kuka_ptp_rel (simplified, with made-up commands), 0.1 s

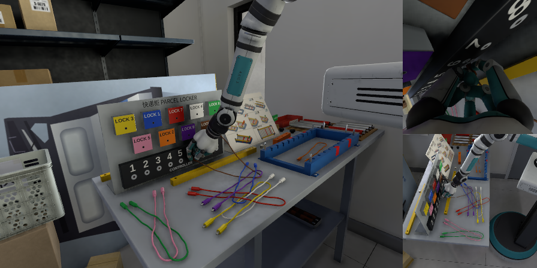R joints -26 66 90 144 18 46, 670 348 60, 48 43 -76, -79 -17 -59, 23, tips 0 15 123, 13 1 146, -14 -20 77, 11 -15 99, -11 1 145. Torso joints 826. Base. Camera -134 502 386, 94 -23 -27, -25 -97 -7

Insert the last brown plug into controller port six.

GRIP(31.3)
